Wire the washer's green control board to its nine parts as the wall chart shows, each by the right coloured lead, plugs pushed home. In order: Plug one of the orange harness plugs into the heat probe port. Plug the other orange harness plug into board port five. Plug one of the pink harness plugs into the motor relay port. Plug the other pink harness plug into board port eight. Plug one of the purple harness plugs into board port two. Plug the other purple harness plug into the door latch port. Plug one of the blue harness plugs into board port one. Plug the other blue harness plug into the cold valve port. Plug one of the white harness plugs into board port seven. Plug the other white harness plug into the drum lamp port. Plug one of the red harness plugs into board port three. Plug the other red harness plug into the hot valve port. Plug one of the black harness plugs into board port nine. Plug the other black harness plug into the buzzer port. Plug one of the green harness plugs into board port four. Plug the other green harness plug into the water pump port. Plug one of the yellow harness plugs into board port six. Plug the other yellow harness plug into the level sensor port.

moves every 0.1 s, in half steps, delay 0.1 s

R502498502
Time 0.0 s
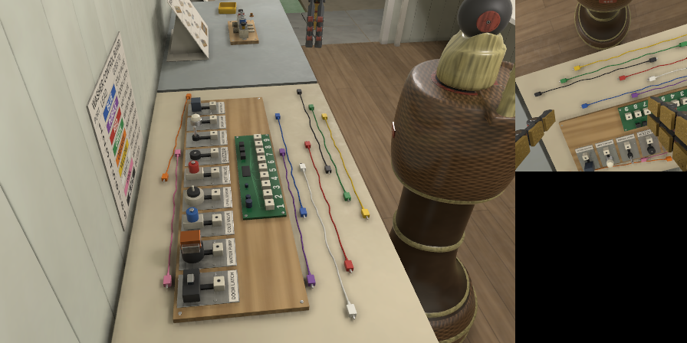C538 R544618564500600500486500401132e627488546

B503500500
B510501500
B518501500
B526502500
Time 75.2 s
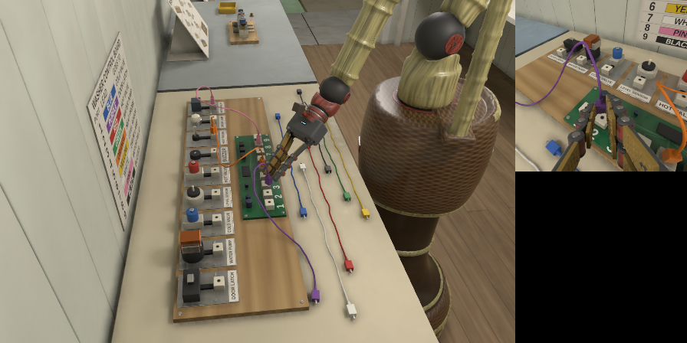C538 R512676477440557444432501574016e604547534

R500508500
R502508502502500502500
R502508502
R502508502502500500500
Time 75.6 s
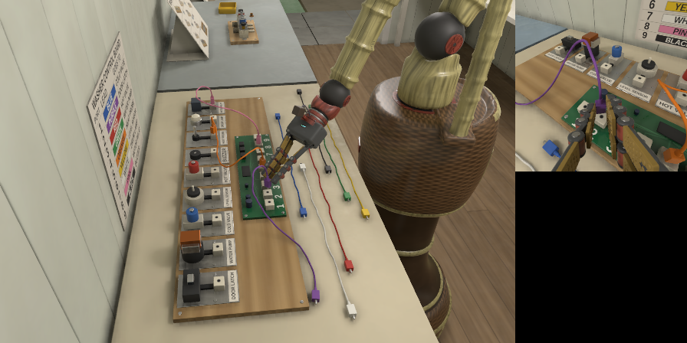C538 R512678476439557445433500574016e602548533

R502508502
R504508502
R504508502
R504506502
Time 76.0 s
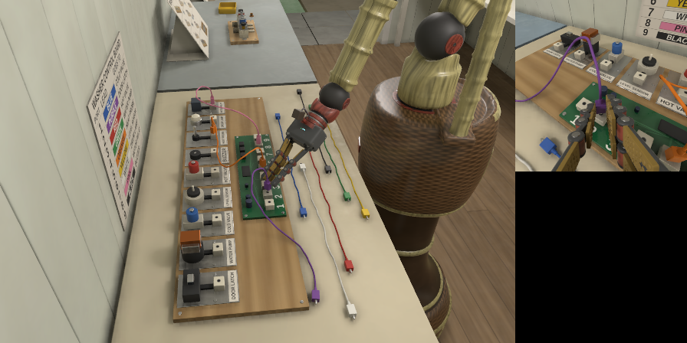C538 R512681476439557446433499574016e600549532

R504508502
R504510502
R504512502
R504514502
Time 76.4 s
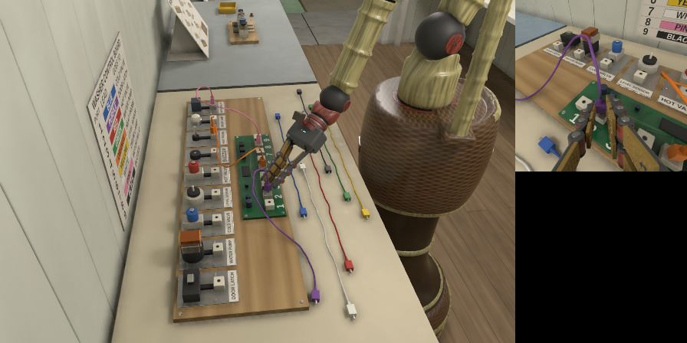C538 R512682476438557445433498574016e598550531

R506516502
R506518500
R506518500
hold
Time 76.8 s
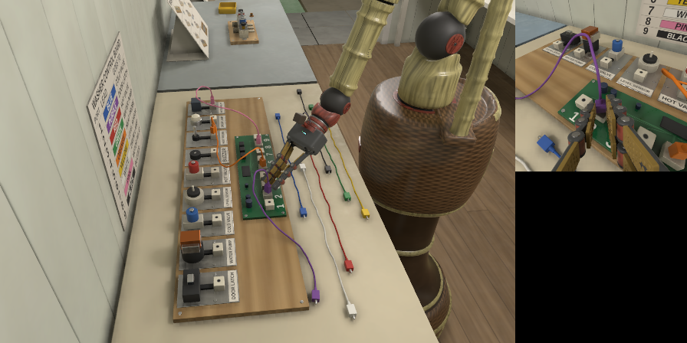C538 R512683477438556445433498574016e597550530

R504508502
R504502502
R502498502
hold
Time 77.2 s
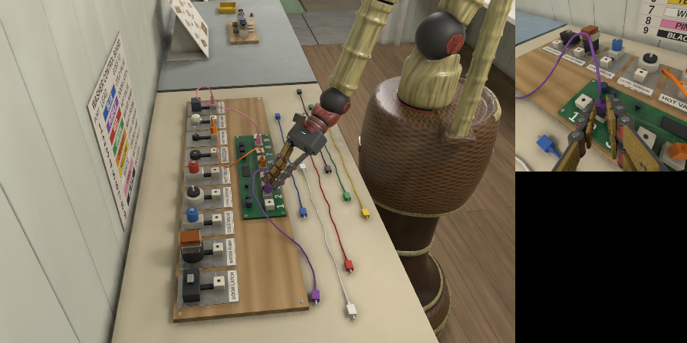C538 R512683476438557445433498574016e597550530

R502496502
hold
hold
R502496502500500500511
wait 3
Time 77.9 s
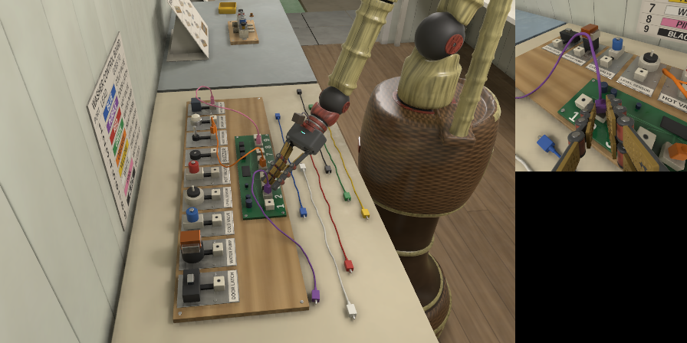C538 R512683476439558446433498574016e597549530

hold
R502498502
hold
hold
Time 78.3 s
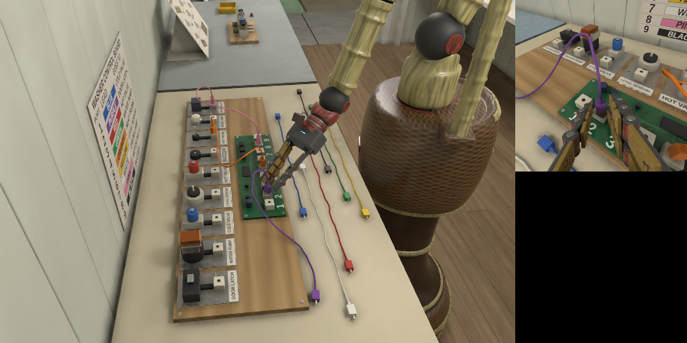C538 R512683477439558446433498574026e597549531

R512490508500500500509
R524476517498496500500
R537452523498484504500
R548438519498468508500
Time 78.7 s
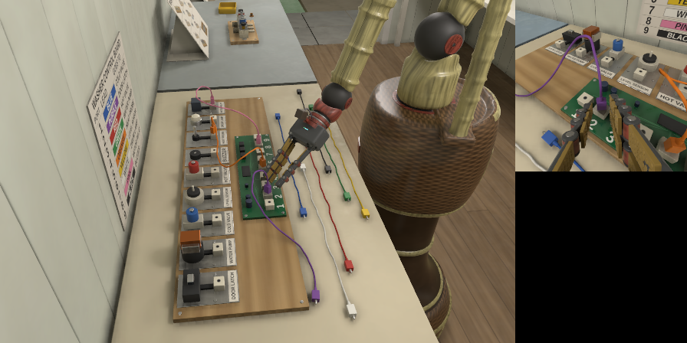C538 R515680479440557444431499572029e599547532

R546436495498448510500
R539446467500432510500
R529460443506424510500
R526468431510420510500
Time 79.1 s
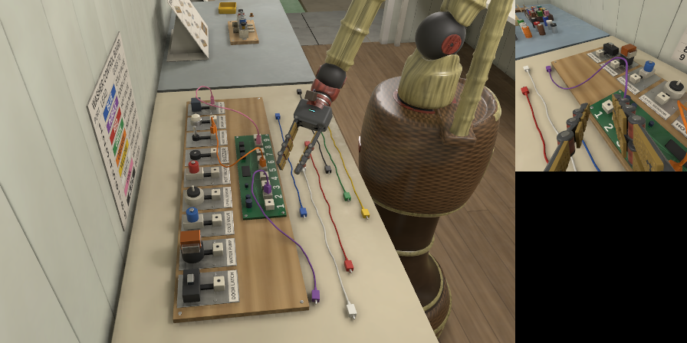C538 R524668476462554425409493540036e598539537

R526474425516420510500
R526478421520422511500
R524480419526426513500
R522482417530428515500
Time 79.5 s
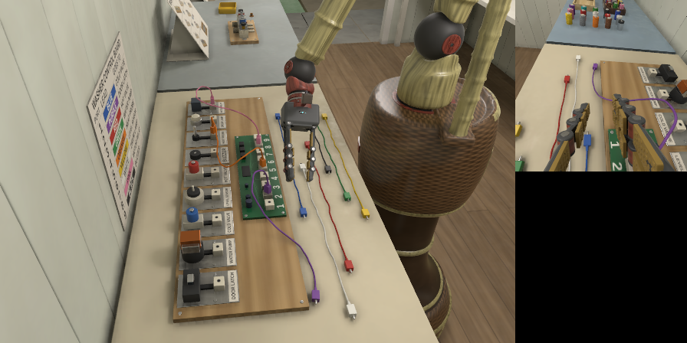C538 R529664459502563422403484484036e587536531

R520484414534432519500
R518488414537436523500
R516488414539440529500
R516488414539444533500
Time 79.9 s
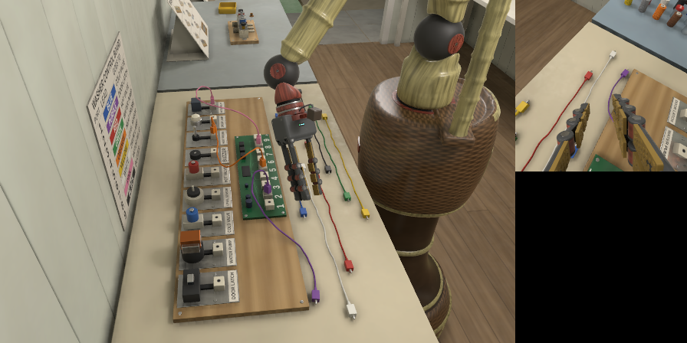C538 R532662441524583449426482436036e581532517

R514490414539448539500
R512492416539452543500
R510494418537454549500
R506496422535456553500
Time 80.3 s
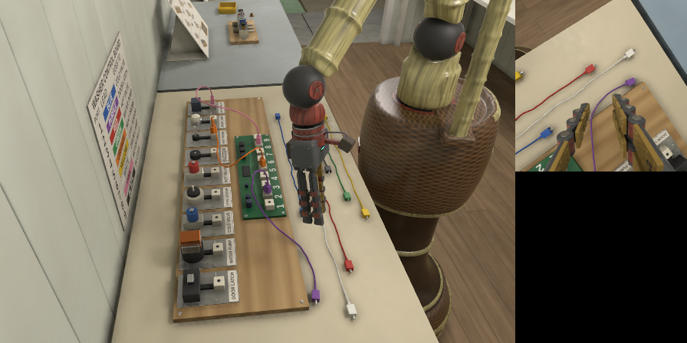C538 R535661422510598484460489409036e585531499

R506504428529462555500
R508512438521466553500
R511526456513474540500
R511536476507484526500
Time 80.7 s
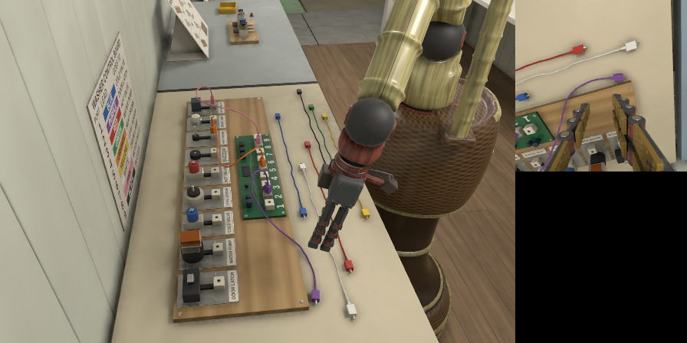C538 R536663407475597501489499401036e594535484

R506538492504492514500
R504528502
R502512506
hold
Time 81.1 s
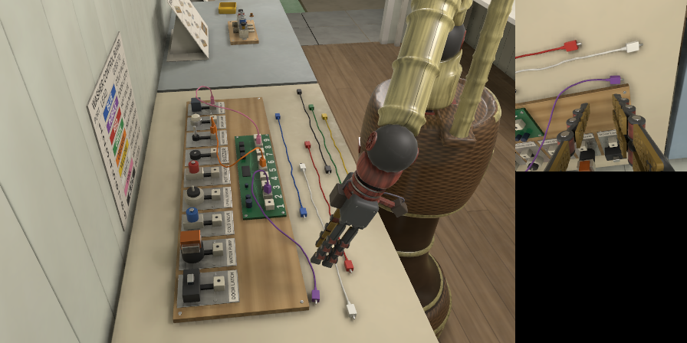C538 R537670404466594502494501400036e596540478

hold
hold
hold
R502498502
B500502500
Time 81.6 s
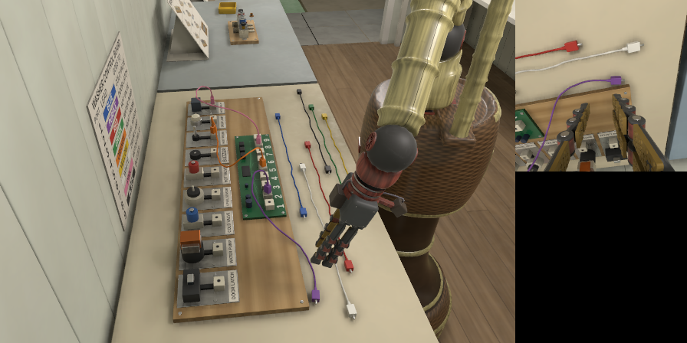C538 R537670404466594502494500400036e596541478

B499510500
B498519500
B497524500
B498521500
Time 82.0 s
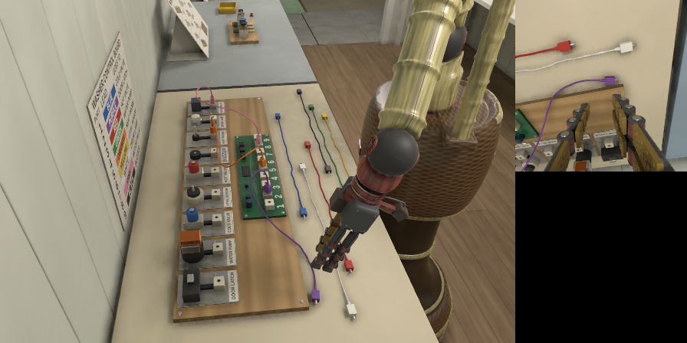C538 R536670401466594502494500400036e596541474

B499512500
hold
hold
hold
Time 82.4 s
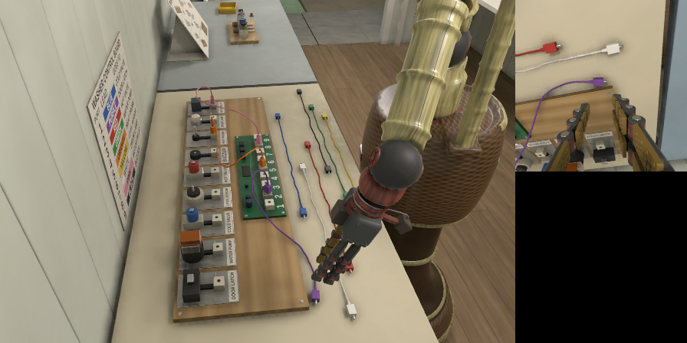C538 R536670395466594502494500400036e596540469

hold
hold
hold
hold
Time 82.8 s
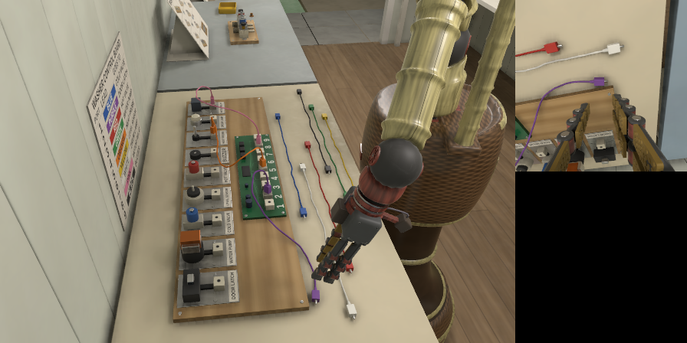C538 R536671395466594502494500400036e596541468

hold
R502506504
R502520502
R502538502
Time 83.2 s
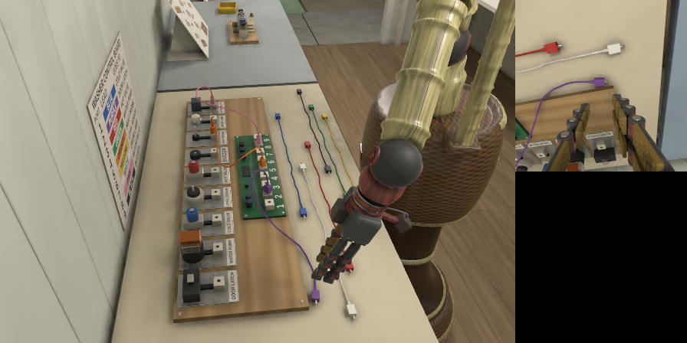C538 R536672395466594502494500400036e596541468

R502546504
R504546506
R504538504
R504526504
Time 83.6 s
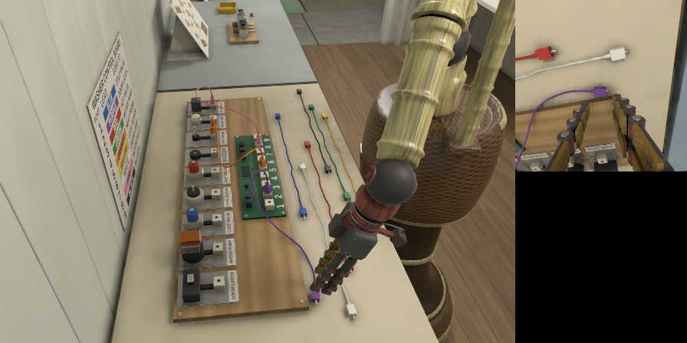C538 R536681395466594503494501400036e594546465

R502516502
R502504502
R502498502
hold
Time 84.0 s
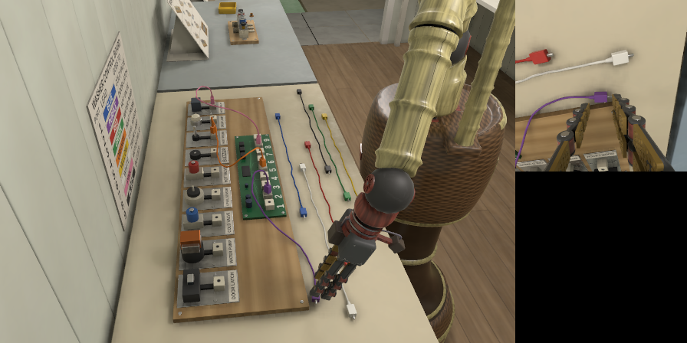C538 R536686395466594502494501400036e593549463

hold
R502502502500500504500
R502508502500502506500
R502516502500502506500
R500522504500502508500
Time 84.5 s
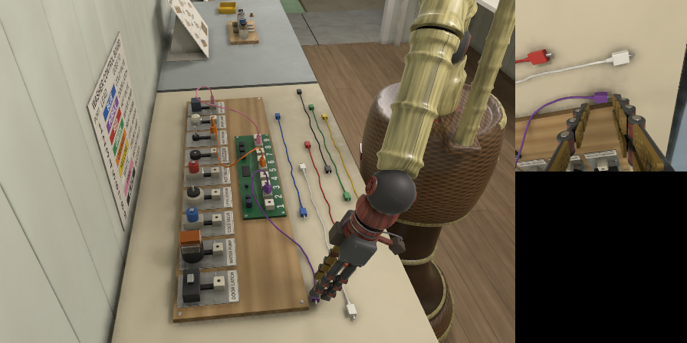C538 R536686395465594502494500400036e594550463

R500524504500502506500
R502520502498502504500
R502512502
R504506504500500502500
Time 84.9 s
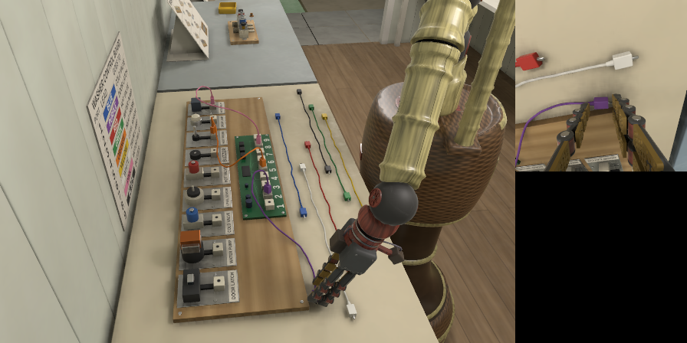C538 R536692395461592503492500400036e594554461

R502500502
hold
hold
hold
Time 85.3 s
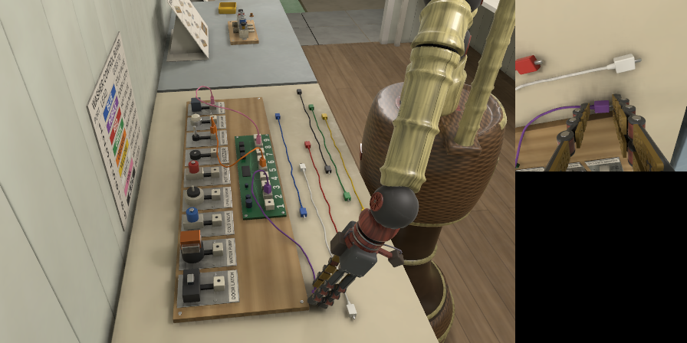C538 R536693396460592503492500400036e594555461

R502494502500500500485
hold
hold
hold
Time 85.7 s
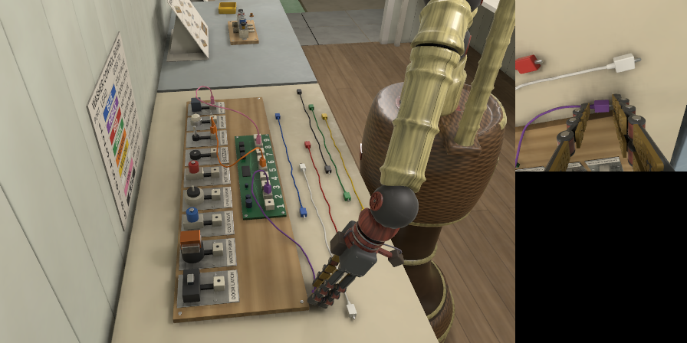C538 R536693396460592503492500400036e594555461

hold
hold
hold
hold
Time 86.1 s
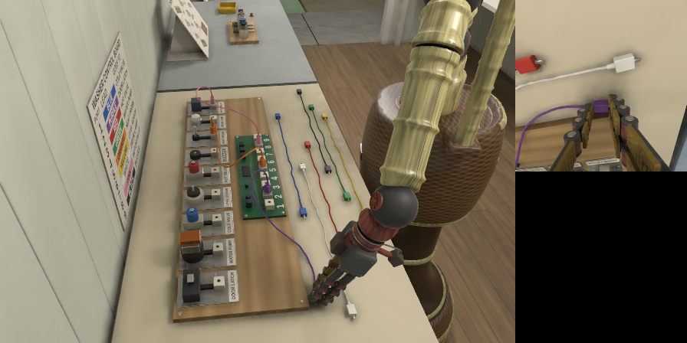C538 R536693396460592503492500400024e594555461

hold
R502498500500500500496
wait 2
R502496502
hold
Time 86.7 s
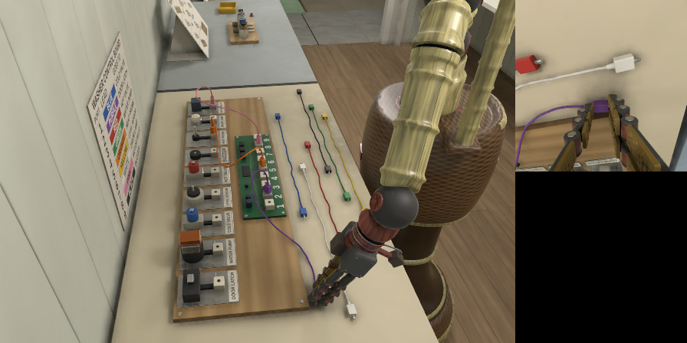C538 R536693396460592503492500400024e594555461

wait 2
R504496502
R508494502
R512494500500502500500
R514494500
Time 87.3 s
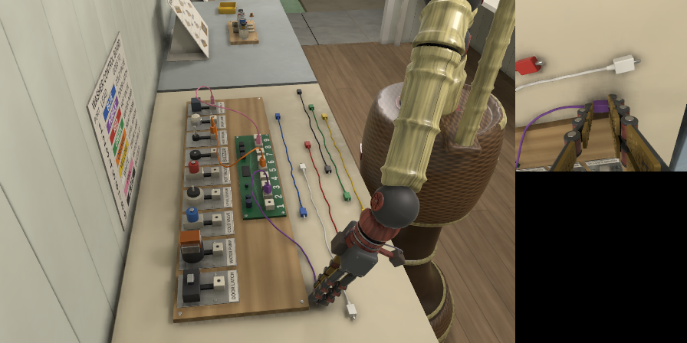C538 R537693396460592503492500400023e594554461

R512496500
R508498502
hold
hold
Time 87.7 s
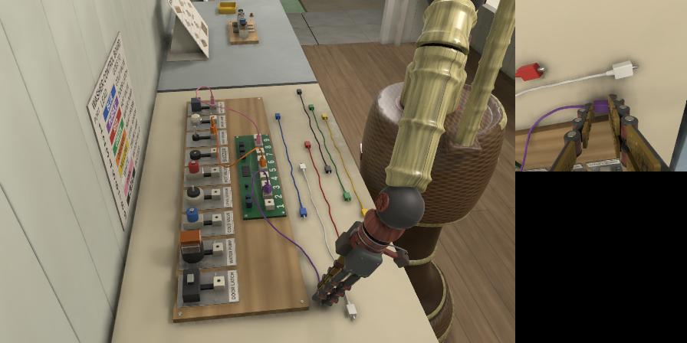C538 R538693395460592504491500400023e595554461

hold
R502496502500500500510
hold
hold
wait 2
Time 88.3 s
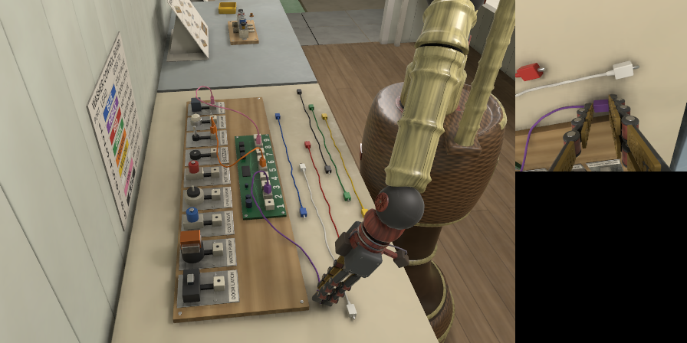C538 R538693395460592504491500400027e595554461

hold
hold
hold
R502480502500498500493
R496466504500496496500
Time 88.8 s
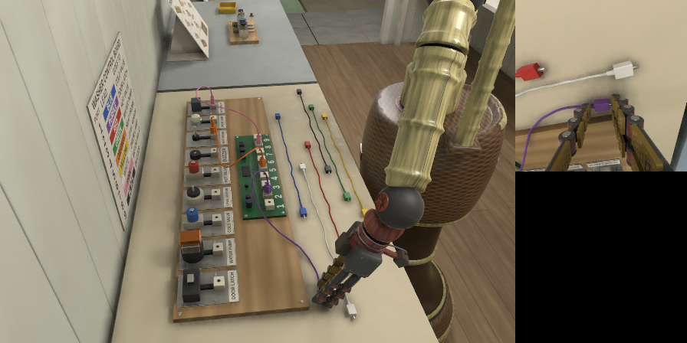C538 R538693396460592504491500400034e595554461

R476456515502486488500
R459460525507472480500
R478472515505458472500
R510486500501450468500
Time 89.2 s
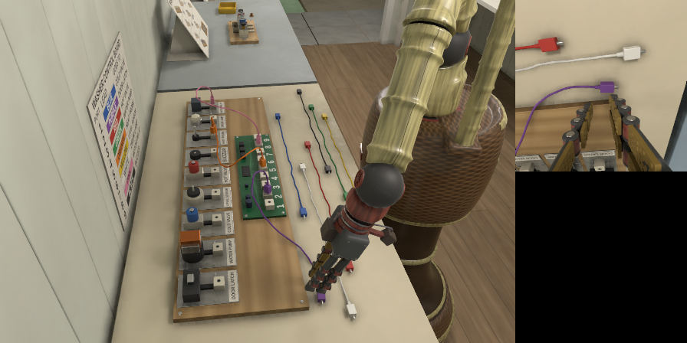C538 R534686398467595502503503400027e591548465

R526492493495446470500
R524492493489446474500
R518494496485446478500
R510496500478444483500
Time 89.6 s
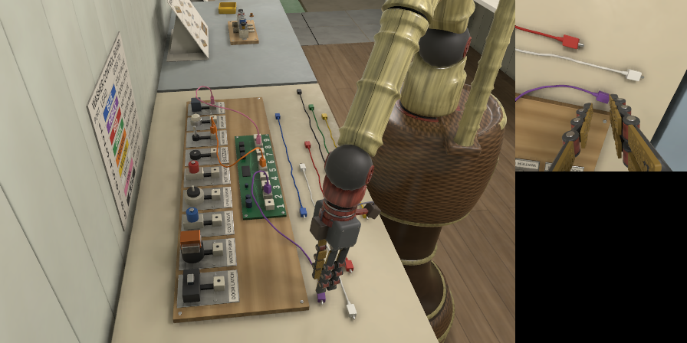C538 R536684397490599491540496408027e585544468

R506496502472446489500
R504496504470448495500e473506525
R502496506468450505500
R500498506466450513500
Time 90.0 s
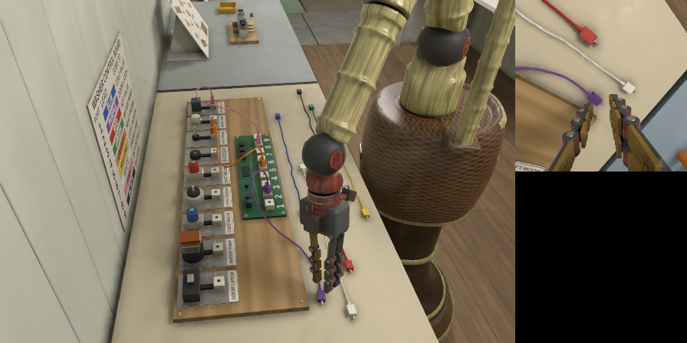C538 R538684397506595470574475437027e580543474

R500500508465450519500
R500500508467452529500
R498502508471458537500
R500504506479466537500
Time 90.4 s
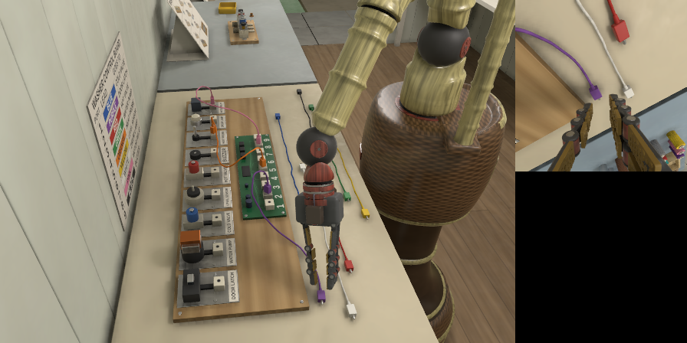C538 R537684398506588452592476469027e581547484

R502504506487474532500
R502504504493484524500
R500502502498492516500
R502500502
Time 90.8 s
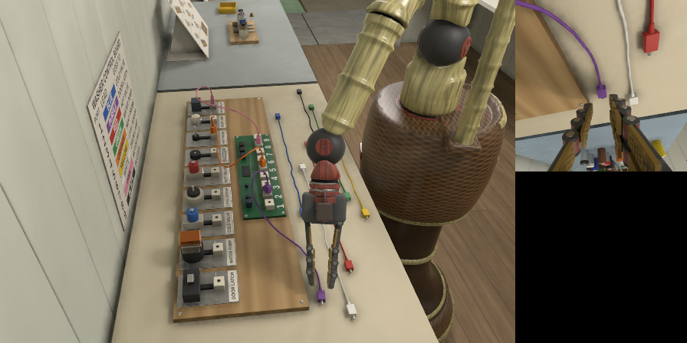C538 R536686399497582443599496490027e588553491

R502498502500498502500
hold
hold
R504496502
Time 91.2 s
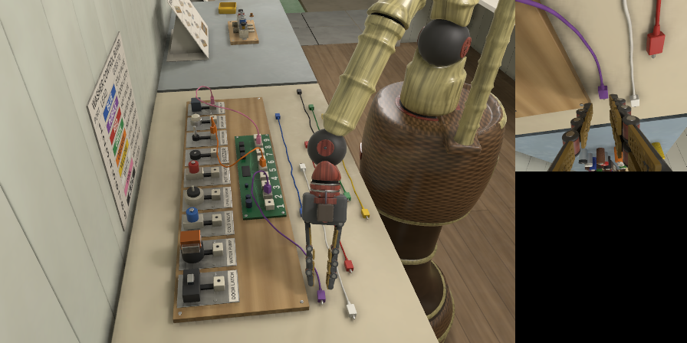C538 R536686399496582443600500492027e589554492

hold
R506496502
hold
R504496500
hold
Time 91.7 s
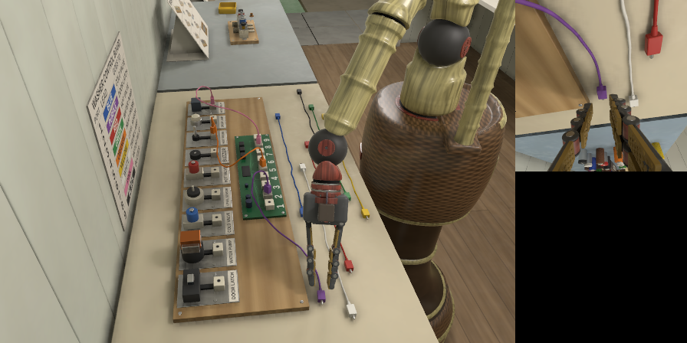C538 R537686399496582443600500492027e589554492

hold
R502500502500498500500
R502506502500494500500
R502516502500490500500
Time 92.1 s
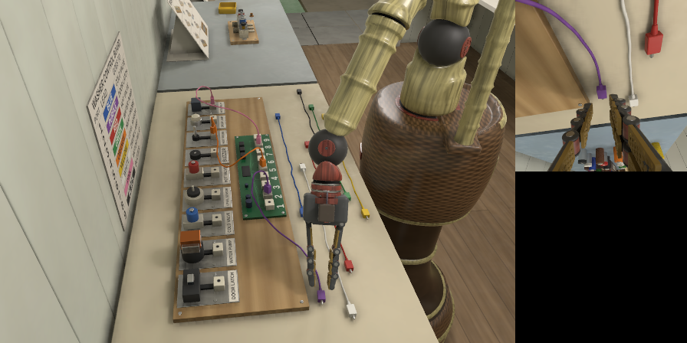C538 R537686398496582443600500492027e589554491

R502524500498490500500
R502522500498492502500
R502518502
R502510502
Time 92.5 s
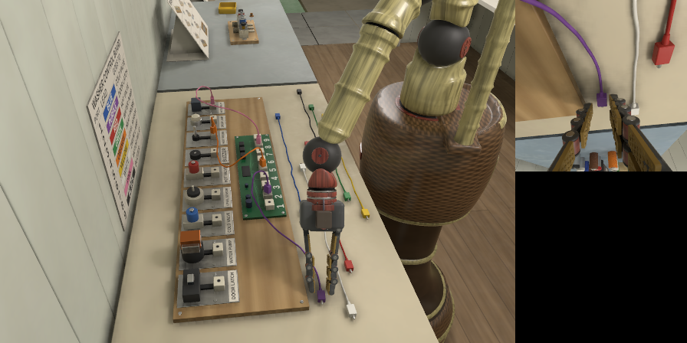C538 R536691398500582442600500499027e586558490

R502504502500500500500
hold
R502500502
hold
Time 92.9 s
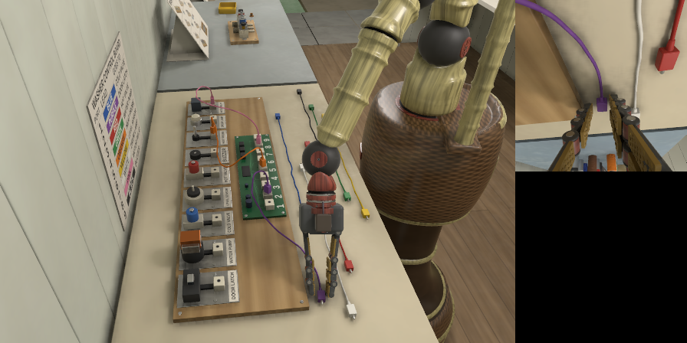C538 R536693398500582442600500500027e586560490

hold
R502500502500500500473
hold
hold
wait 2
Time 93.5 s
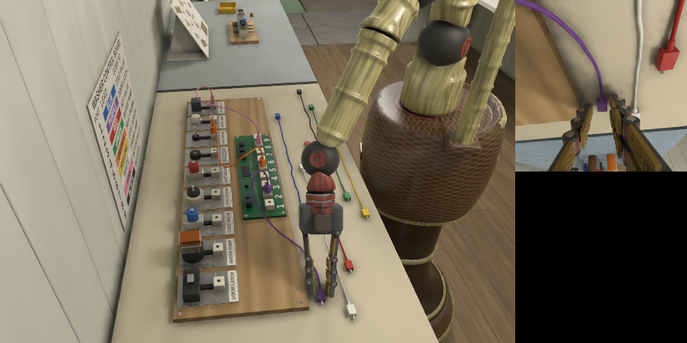C538 R536693398501582442600499500027e586560490

hold
hold
hold
hold
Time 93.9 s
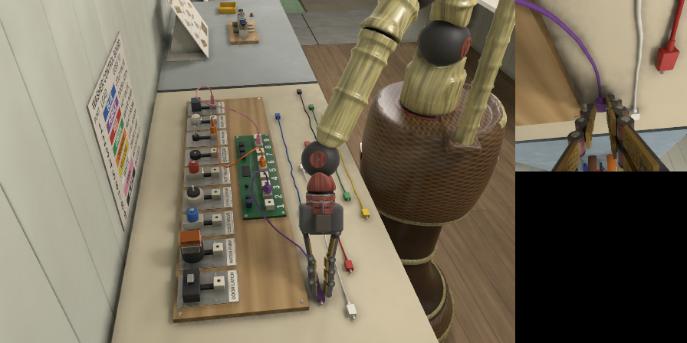C538 R536693398501582442600499500016e586560490

hold
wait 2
R502484502500500502500
R500466502502496504500
R492438502504488510500
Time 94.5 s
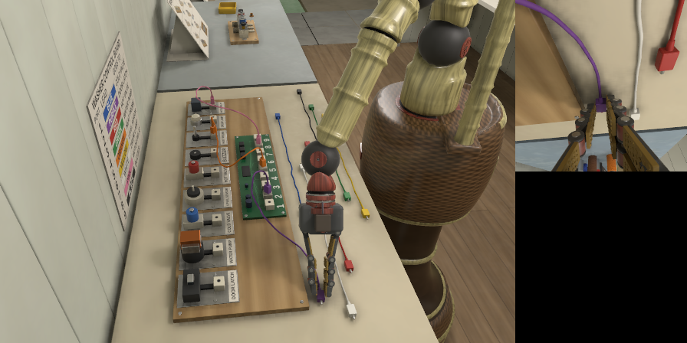C538 R536693398500582442600499500016e586559490

R484420502510478516500
R474416503515468522500
R468424503521462529500
R464436503523462533500
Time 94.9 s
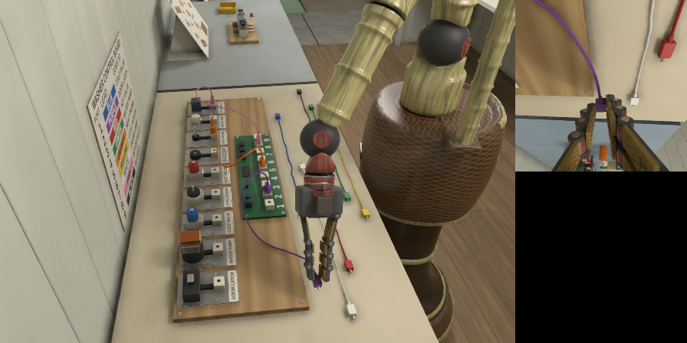C538 R533678399499585447598511515016e587549491

R462444501525462535500
R462452503527464537500
R460458503529466537500
R458466505529466539500
